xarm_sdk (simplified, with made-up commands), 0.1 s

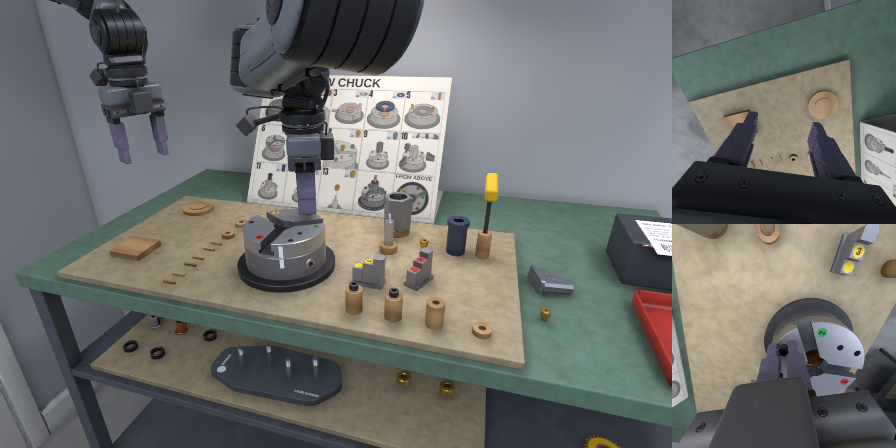R 303 -13 104, 0 0 -100, -92 -39 0, 12. L 330 331 159, 0 0 -100, 91 -40 0, 62. Base. Camera -302 -285 382, 85 31 -43, 33 -94 -2
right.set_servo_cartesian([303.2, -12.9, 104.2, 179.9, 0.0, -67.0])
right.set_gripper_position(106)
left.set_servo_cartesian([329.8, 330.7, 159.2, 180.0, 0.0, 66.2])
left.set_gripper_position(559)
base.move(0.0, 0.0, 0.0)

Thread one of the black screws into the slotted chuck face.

right.set_servo_cartesian([304.2, -12.9, 104.2, 179.9, 0.0, -95.0])
right.set_gripper_position(0)
left.set_servo_cartesian([330.1, 330.5, 159.5, 179.9, 0.0, 66.2])
base.move(-0.1, 0.0, 0.0)
